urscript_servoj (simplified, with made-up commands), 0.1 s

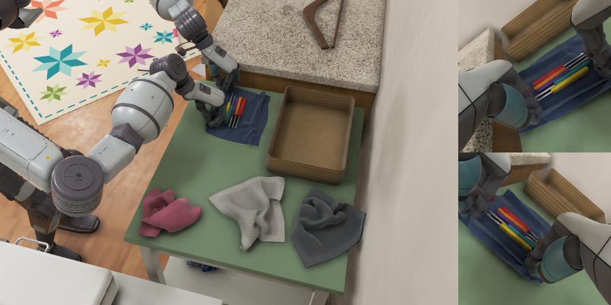R joints 99 19 -85 105 -145 82 -105, 698 146 29, 0 1 -100, 98 20 0, 0, tips 19 53 152, 33 60 154, 6 61 153. L joints 93 68 -77 117 46 -59 56, 701 308 30, -1 -1 -100, -100 4 0, 0, tips 17 -51 154, 29 -62 155, 5 -64 155. Torso joints 401. Camera 1004 -855 1079, -16 63 -76, 97 23 -1
right: servoj([1.7248, 0.3354, -1.4785, 1.8365, -2.5346, 1.4375, -1.8399])
right: rq_move(255)
right: set_thumb([0.019, 0.053, 0.152])
right: set_index([0.033, 0.060, 0.154])
right: set_middle([0.006, 0.061, 0.153])
left: servoj([1.6205, 1.1854, -1.3485, 2.0395, 0.7978, -1.0368, 0.9818])
left: rq_move(255)
left: set_thumb([0.017, -0.051, 0.154])
left: set_index([0.029, -0.062, 0.155])
left: set_middle([0.005, -0.064, 0.155])
set_torso([0.401])

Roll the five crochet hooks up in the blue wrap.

right: servoj([1.7248, 0.3363, -1.4784, 1.8363, -2.5344, 1.4370, -1.8410])
right: set_thumb([0.022, 0.048, 0.152])
right: set_index([0.030, 0.069, 0.154])
right: set_middle([0.006, 0.069, 0.154])
left: servoj([1.6202, 1.1831, -1.3485, 2.0415, 0.7859, -1.0489, 0.9918])
left: set_thumb([0.021, -0.048, 0.153])
left: set_index([0.030, -0.069, 0.154])
left: set_middle([0.006, -0.071, 0.154])
